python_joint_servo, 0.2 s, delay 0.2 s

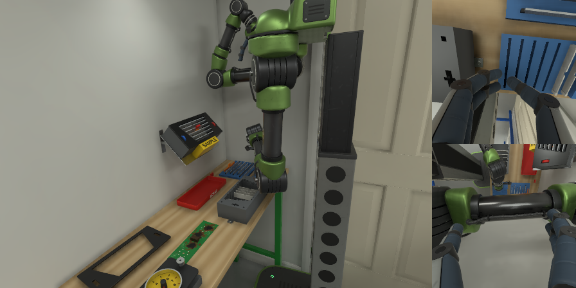R joints 2 80 130 1 111 -1, 253 -230 1513, 0 0 -100, 100 0 0, 126, tips 0 -75 146, 12 74 147, -12 74 147. L joints -66 -1 112 19 -76 151, 220 -181 937, 0 1 -100, -12 -99 -1, 8, tips 0 13 146, 12 -11 147, -12 -12 146. Torso joints 708. Base. Camera -54 969 1471, 40 -86 -31, -92 -40 -7
right.servo_j([0.032, 1.391, 2.265, 0.022, 1.930, -0.016])
right.gripper.move(0.126)
right.move_thumb(0.000, -0.075, 0.146)
right.move_index(0.012, 0.074, 0.147)
right.move_middle(-0.012, 0.074, 0.147)
left.servo_j([-1.156, -0.021, 1.956, 0.339, -1.330, 2.630])
left.gripper.move(0.008)
left.move_thumb(0.000, 0.013, 0.146)
left.move_index(0.012, -0.011, 0.147)
left.move_middle(-0.012, -0.012, 0.146)
torso.move(0.708)
base.move(0.000, 0.000, 0.000)

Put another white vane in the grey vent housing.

right.servo_j([0.032, 1.391, 2.265, 0.022, 1.929, -0.017])
left.servo_j([-1.259, 0.176, 1.651, 0.291, -1.189, 2.691])
